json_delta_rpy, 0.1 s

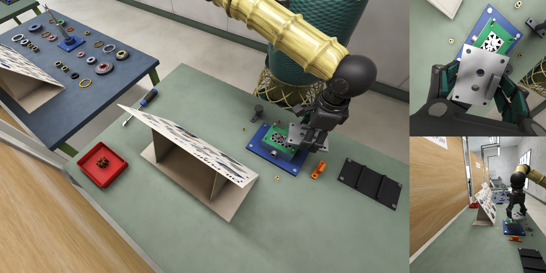R 712 96 137, 1 0 -100, -99 -13 -1, 80. Base. Camera 1121 -19 674, -44 -29 -85, -43 90 -8

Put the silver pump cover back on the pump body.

{"arm": {"position": {"x": -0.6, "y": -16.9, "z": -1.9}, "rotation": {"roll": -0.2, "pitch": -0.1, "yaw": -5.0}, "grip": 0.62}}
